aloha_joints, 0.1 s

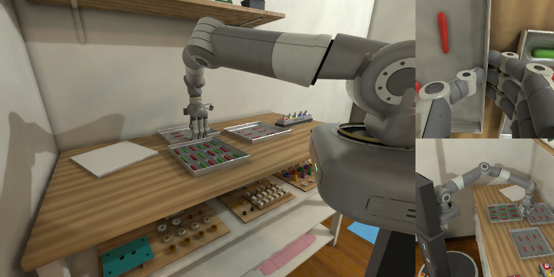R joints 5 73 -61 66 37 86 130, 641 -388 25, 1 0 -100, -79 61 0, 0, tips 0 -12 175, 30 9 177, 0 9 177, -30 9 177. Torso joints 763. Base. Camera 226 454 332, 37 -87 -32, -92 -38 -3
[0.087, 1.276, -1.069, 1.154, 0.648, 1.497, 2.276, 0.00, 0.000, -0.012, 0.175, 0.030, 0.009, 0.177, 0.000, 0.009, 0.177, -0.030, 0.009, 0.177, 0.763, 0.000, 0.000, 0.000]

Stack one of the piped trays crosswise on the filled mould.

[0.078, 1.273, -1.071, 1.170, 0.659, 1.480, 2.276, 0.00, 0.000, 0.015, 0.159, 0.030, -0.005, 0.171, 0.000, -0.005, 0.171, -0.030, -0.005, 0.171, 0.762, 0.000, 0.000, 0.000]
